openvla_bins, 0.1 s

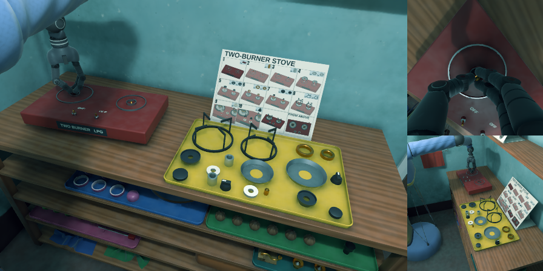R -542 -196 1135, -4 79 61, 86 -29 43, 0, tips 0 -11 177, 15 9 178, -15 9 178. Base. Camera 677, 5 -79 -61

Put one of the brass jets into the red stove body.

128 128 129 127 160 152 0 128 128 128 128 128 128 128 128 128 128 128 128
